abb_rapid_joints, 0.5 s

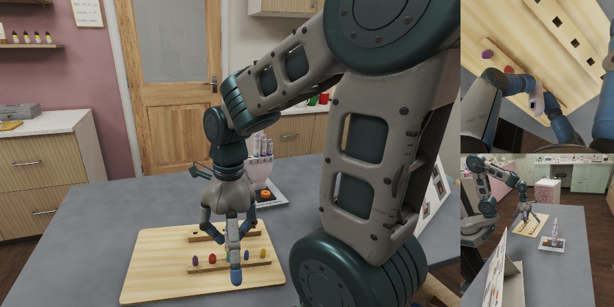R joints -38 18 -5 134 0 50 117, 434 189 934, 0 0 -100, -13 -99 0, 14, tips 0 -16 157, 110 0 149, 0 17 157, -111 0 149. Torso joints 574. Base. Camera 35 297 1322, 88 -25 -41, -27 -96 0
MoveAbsJ [-37.9,18.4,-4.9,134.5,-0.1,50.2,117.3], vmax, fine, tool0;
g_MoveTo 13.5;
Set_thumb [0.0,-15.9,157.3];
Set_index [110.4,0.0,149.0];
Set_middle [0.0,16.6,157.5];
Set_ring [-110.7,0.0,148.9];
Set_torso [574.2];
Set_base [0.0,0.0,0.0];

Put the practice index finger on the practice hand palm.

MoveAbsJ [-37.0,17.2,-10.0,128.2,0.2,61.7,113.0], vmax, fine, tool0;
g_MoveTo 0.1;
Set_thumb [0.0,-11.5,155.0];
Set_index [107.7,0.0,150.7];
Set_middle [0.0,9.7,154.6];
Set_ring [-105.5,0.0,151.7];
